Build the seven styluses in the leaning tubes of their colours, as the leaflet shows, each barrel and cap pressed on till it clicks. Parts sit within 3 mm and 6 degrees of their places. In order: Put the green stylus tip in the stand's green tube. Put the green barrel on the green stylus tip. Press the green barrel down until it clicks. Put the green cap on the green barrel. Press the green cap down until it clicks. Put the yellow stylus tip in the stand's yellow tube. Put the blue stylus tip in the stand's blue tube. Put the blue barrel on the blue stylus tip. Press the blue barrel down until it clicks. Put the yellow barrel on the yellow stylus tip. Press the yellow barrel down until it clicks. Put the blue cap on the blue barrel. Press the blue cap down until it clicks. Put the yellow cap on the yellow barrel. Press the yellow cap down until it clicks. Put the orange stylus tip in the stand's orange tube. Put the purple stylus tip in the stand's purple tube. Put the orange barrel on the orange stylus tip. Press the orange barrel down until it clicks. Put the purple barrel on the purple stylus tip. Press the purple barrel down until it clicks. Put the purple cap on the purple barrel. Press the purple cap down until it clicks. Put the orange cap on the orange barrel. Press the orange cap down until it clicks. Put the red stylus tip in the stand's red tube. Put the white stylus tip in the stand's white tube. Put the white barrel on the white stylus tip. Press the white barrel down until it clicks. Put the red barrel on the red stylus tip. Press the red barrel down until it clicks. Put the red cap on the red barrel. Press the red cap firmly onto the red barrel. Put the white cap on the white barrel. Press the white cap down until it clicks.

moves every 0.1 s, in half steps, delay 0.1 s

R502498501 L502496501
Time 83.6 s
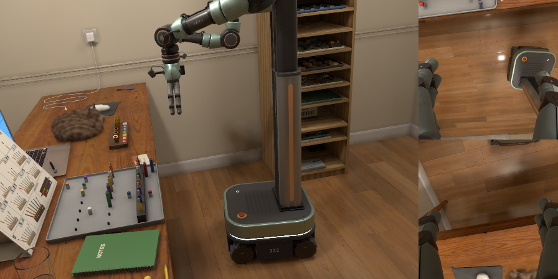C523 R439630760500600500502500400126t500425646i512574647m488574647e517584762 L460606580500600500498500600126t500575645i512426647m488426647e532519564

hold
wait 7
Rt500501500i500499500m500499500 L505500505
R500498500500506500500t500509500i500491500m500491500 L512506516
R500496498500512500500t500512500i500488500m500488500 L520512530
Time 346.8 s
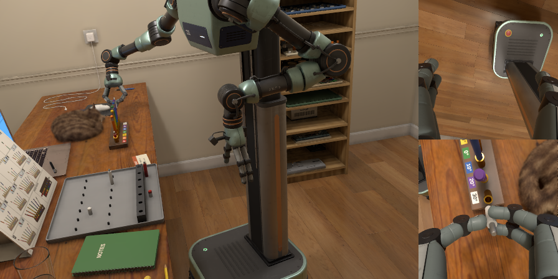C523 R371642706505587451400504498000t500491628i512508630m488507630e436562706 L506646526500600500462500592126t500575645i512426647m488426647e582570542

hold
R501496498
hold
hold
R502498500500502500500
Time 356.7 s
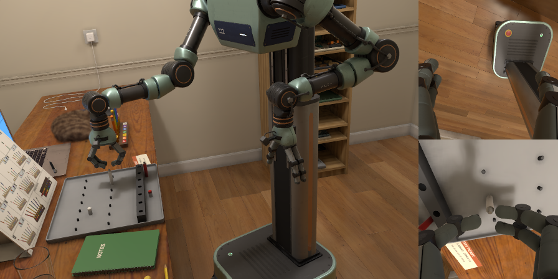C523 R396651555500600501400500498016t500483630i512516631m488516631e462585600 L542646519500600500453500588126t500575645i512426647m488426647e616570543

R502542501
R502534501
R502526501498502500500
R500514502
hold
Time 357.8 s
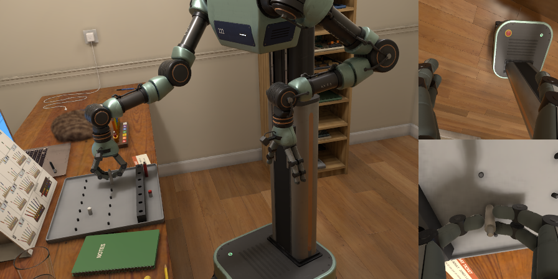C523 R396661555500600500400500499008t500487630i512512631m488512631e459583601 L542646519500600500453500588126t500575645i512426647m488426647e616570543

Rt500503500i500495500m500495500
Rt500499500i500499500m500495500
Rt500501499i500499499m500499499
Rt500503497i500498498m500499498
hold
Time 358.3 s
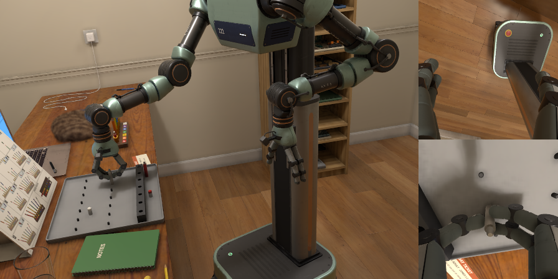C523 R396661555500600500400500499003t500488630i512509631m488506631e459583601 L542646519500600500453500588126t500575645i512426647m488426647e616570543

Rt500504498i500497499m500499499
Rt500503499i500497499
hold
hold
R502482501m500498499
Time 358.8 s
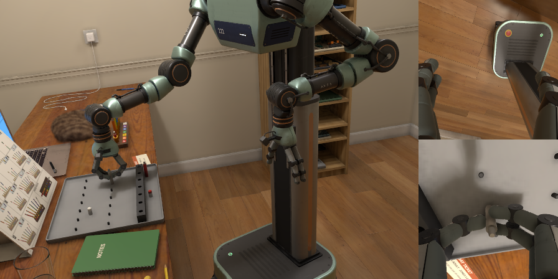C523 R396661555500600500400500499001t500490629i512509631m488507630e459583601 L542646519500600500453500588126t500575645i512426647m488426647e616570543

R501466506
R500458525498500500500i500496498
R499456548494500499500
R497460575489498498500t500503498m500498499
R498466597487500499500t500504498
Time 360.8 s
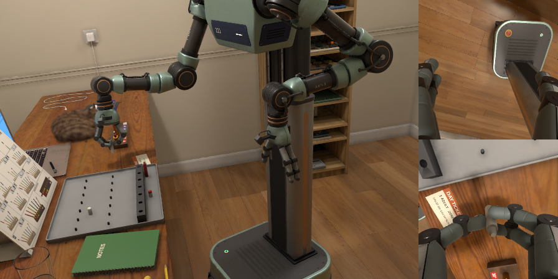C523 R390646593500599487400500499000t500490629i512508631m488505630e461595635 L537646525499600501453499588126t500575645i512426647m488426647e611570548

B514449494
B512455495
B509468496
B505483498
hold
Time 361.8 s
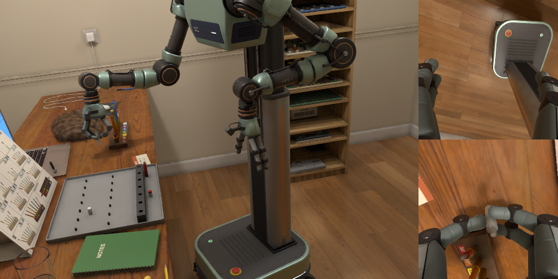C523 R372647614501599487400501501000t500490629i512508631m488505630e443595656 L518646543500600500455500589126t500575645i512426647m488426647e592570565

hold
hold
R502496501
R498492517498500500500
R492484535496500499500
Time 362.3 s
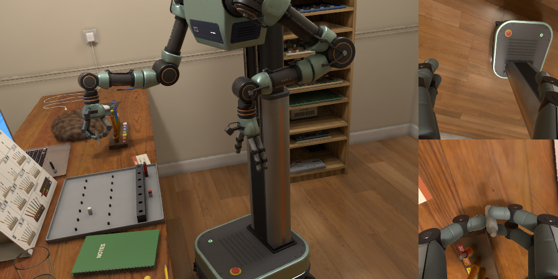C523 R372647615501599486400501501000t500490629i512508631m488505630e443595656 L518646543500600500455500589126t500575645i512426647m488426647e592570566

R481466560494500499500
R471450579491500498500
R470448591489500498500
R474450597489500498500
R478456600489500498500
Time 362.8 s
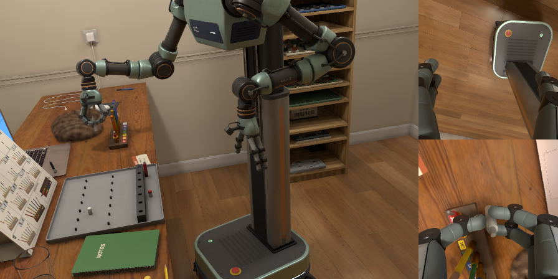C523 R366637634502598479400502501000t500490629i512508631m488505630e437591674 L518646543500600500455500589126t500575645i512426647m488426647e592570566

R482460605487500497500
R487468608485500497500
R491474611485500499500
R496482614487498499500
R500488611487498499500
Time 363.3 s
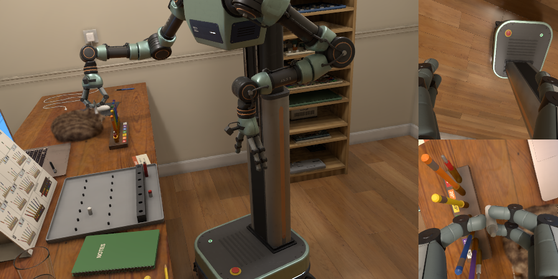C523 R361628662503595468400504501000t500490629i512508631m488505630e434576704 L518646544500600500455500589126t500575645i512426647m488426647e592570565

R503492610485500499500
R507498609485500499500
R516506609486500501500
R521516608488500501500
R527526598488500501500
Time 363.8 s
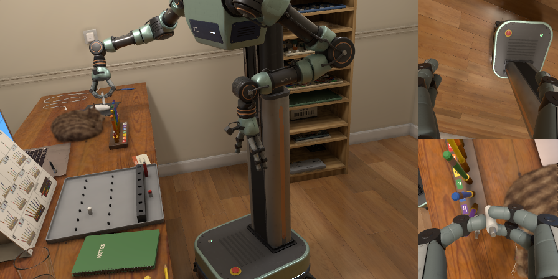C523 R363628693504590456400504500000t500490629i512508631m488505630e438558722 L518646544500600500455500589126t500575645i512426647m488426647e592570565

R532534585490500500500
R531536561494500499500
R524530531496500501500
R514516509498500500500
R506504501
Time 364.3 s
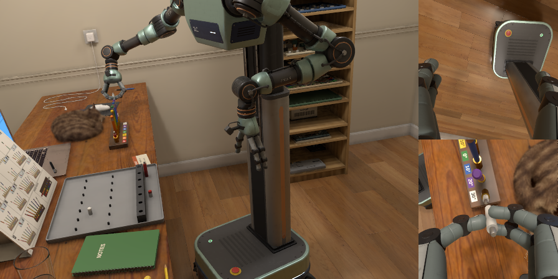C523 R370637709503586450400504499000t500490629i512508631m488505630e440556725 L518646544500600500455500589126t500575645i512426647m488426647e592570566

hold
hold
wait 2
R503498495
hold
R501496498
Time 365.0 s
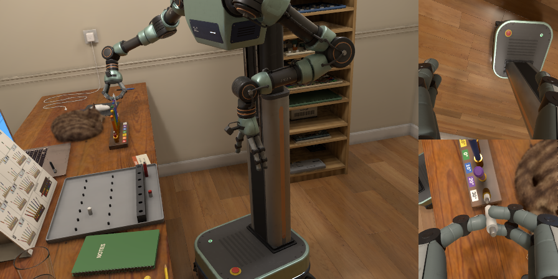C523 R370637709504586450400504499000t500490629i512508631m488505630e440557725 L518646544500600500455500589126t500575645i512426647m488426647e592570566

hold
hold
R503504495499502502500
R504510491
R505516488497502503500
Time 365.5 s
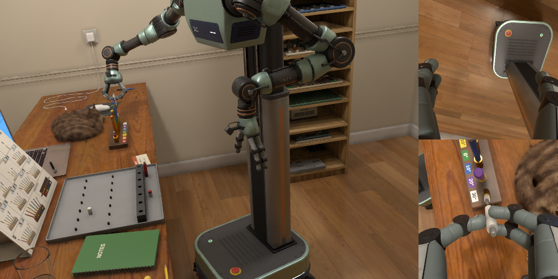C523 R370637709503586449400503500000t500490629i512508631m488505630e441557725 L518646544500600500455500589126t500575645i512426647m488426647e592570566

R505516486
R504516489
R504512491
R503508493
R503506493
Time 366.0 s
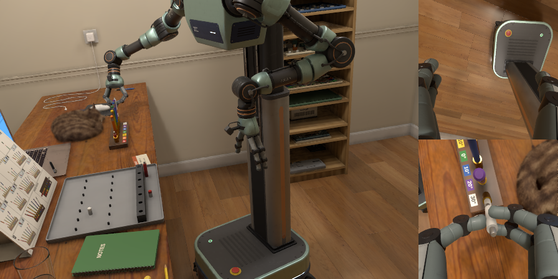C523 R371642706501585448400502501000t500490629i512508631m488505630e442560724 L518646544500600500455500589126t500575645i512426647m488426647e592570566

hold
hold
hold
R501504496
R502510491m500498499
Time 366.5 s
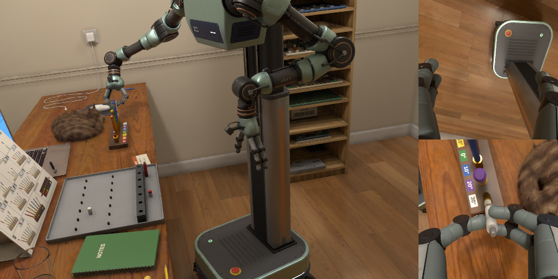C523 R371643705501585448400502501000t500490629i512508631m488505630e442561723 L518646544500600500455500589126t500575645i512426647m488426647e592570566

R502510491t500500499i500500499m500502500
R502510491t500493502i500507500m500510501
R502510491t500489501i500511500m500511500
R502514489503498495500t500488502i500511501m500512501
R499518488504496493500t500493501m500510501
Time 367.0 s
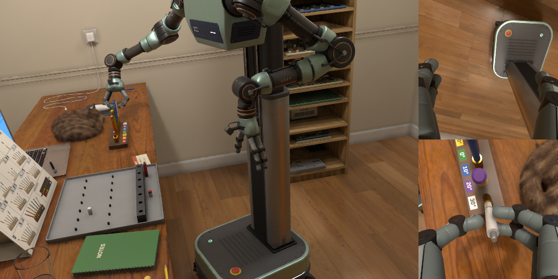C523 R371646704502585448400502500013t500483629i512515630m488513630e442563722 L518646544500600500455500589126t500575645i512426647m488426647e592570566

R500524484504494491500t500497500m500506501
R502530481503496493500i500501500
R501530479503498495500
R504528483
R505522486
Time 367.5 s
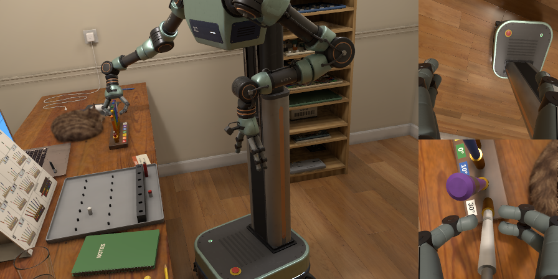C523 R371654699509586450400509497025t500478630i512520631m488520631e437570713 L518646544500600500455500589126t500575645i512426647m488426647e592570566

R503518487
R503516487
R505518486
R505520485
R501516485
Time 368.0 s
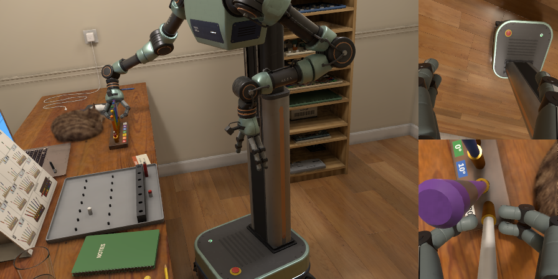C523 R372658697509587451400509497025t500478630i512520631m488520631e436573710 L518646544500600500455500589126t500575645i512426647m488426647e592570566

R504518483
hold
hold
hold
R506512490
R505502495
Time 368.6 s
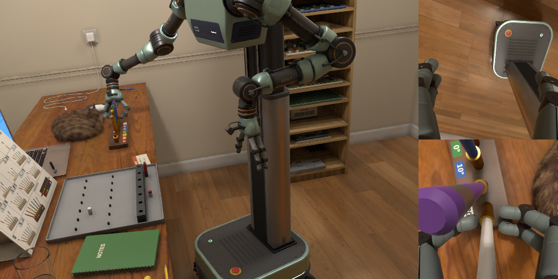C523 R371658697508587451400508497025t500478630i512520631m488520631e436573709 L518646544500600500455500589126t500575645i512426647m488426647e592570566

R501496498
R500488502
R500476510
R498462519
R495442530
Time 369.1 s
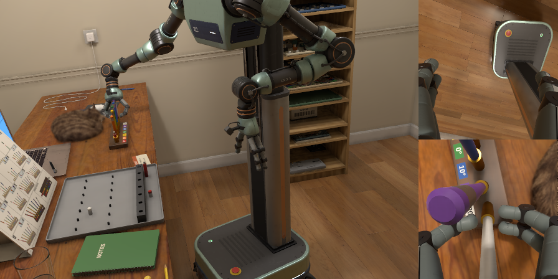C523 R371655698509587451400509497025t500478630i512520631m488520631e437571712 L518646544500600500455500589126t500575645i512426647m488426647e592570566

R495424540
R494416545502500500500
R494422534504500499500
R495434503507500496500
R498446467513500493500
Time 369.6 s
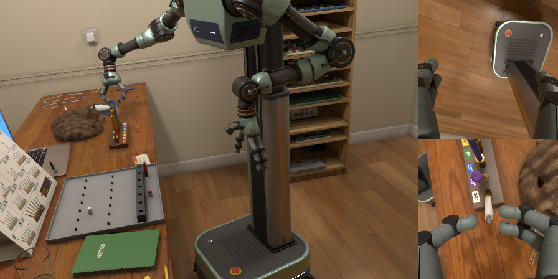C523 R369637708509587452400509497025t500478630i512520631m488520631e438559722 L518646544500600500455500589126t500575645i512426647m488426647e592570566

R509458432520502489500
R522468409524504488500t500504500i500496500m500496500
R536476401524506490500t500503499i500498499m500499499
R544482401527506494500t500504500i500497500m500497500
R552488408526506496500t500501500i500499500m500499500
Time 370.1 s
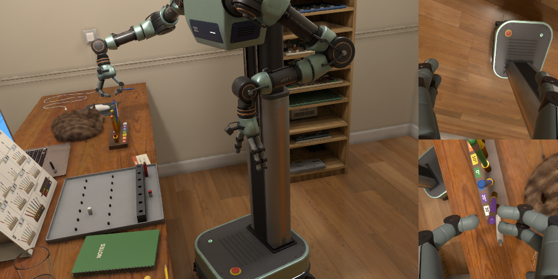C523 R373627691516594469402517503020t500481629i512518631m488518631e439553726 L518646544500600500455500589126t500575645i512426647m488426647e592570565

R562492407522506499500t500502499i500498499m500498499
R572500415521508503500t500499500i500499500m500499500
R579510424520508506500t500501499i500498499m500498499
R582526437516508508500t500499500i500500501m500500501
R580544448513508513500t500502500i500498500m500498500
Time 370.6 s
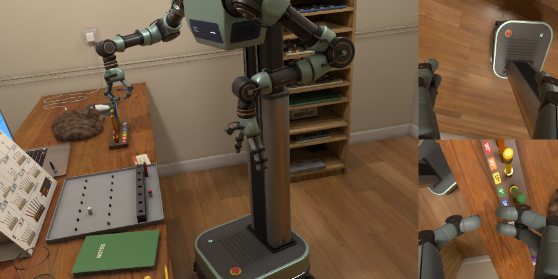C523 R390626668513599489402515512017t500482629i512516630m488517630e445562724 L518646544500600500455500589126t500575645i512426647m488426647e592570566

R569562463511508514500t500504499i500497499m500497499
R551570480510508514500t500501500i500499500m500499500
R529562491509506510500t500499501i500501501
R512544497506502507500i500502501m500501501
R502522500
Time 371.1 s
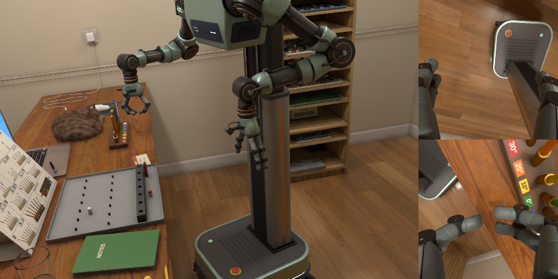C523 R406642660501600499402501520013t500484629i512515630m488515630e464582713 L518646544500600500455500589126t500575645i512426647m488426647e592570566

R500508500
R500500500
hold
hold
B501505500
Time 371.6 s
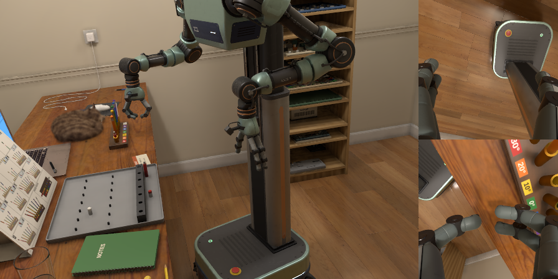C523 R406645660500600500402500520016t500483630i512516631m488515630e467584711 L518646544500600500455500589126t500575645i512426647m488426647e592570566

B503514501
B506525502
B509534503
B511544504
B513552505
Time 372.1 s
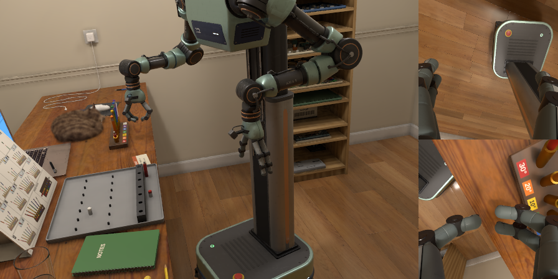C523 R408645648500600500402500520016t500483630i512516631m488515630e468585701 L521646532500600500454500589126t500575645i512426647m488426647e595570556

B514557505
B515560505
B515564506
B516566506
B516565506
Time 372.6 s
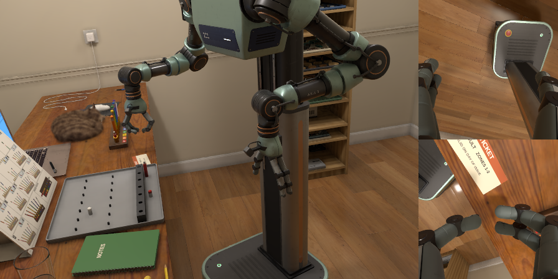C523 R415645613500600500402500518016t500483630i512516631m488515630e474584669 L530646500500600500453500588126t500575645i512426647m488426647e603570527

B516564506
B515561506
B513555505
B511548504
B510540503
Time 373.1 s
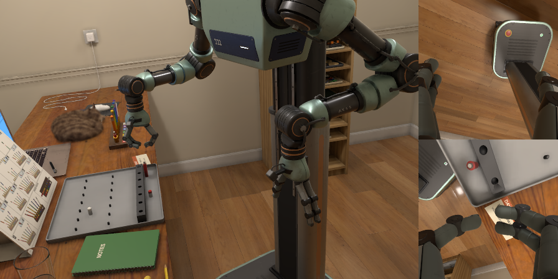C523 R423645577500600500401500516016t500483630i512516631m488515630e481584634 L541646466500600501451499587126t500575645i512426647m488426647e613570495

B508532503
B506523502
B503513501
hold
hold
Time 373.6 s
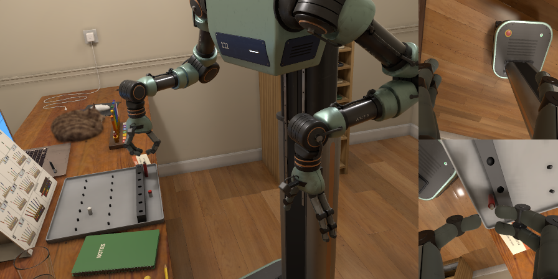C523 R427645563500600500401500515016t500483630i512516631m488515630e484584618 L545646453500600501450499587126t500575645i512426647m488426647e618570480

hold
hold
hold
hold
R500514498
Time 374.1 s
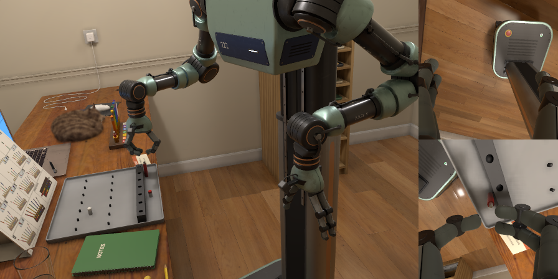C523 R427645564500600500401500515016t500483630i512516631m488515630e484584618 L545646454500600500450500587126t500575645i512426647m488426647e618570480

R498532499500502500500
R498546499
R500550498
R500546498
R500536500
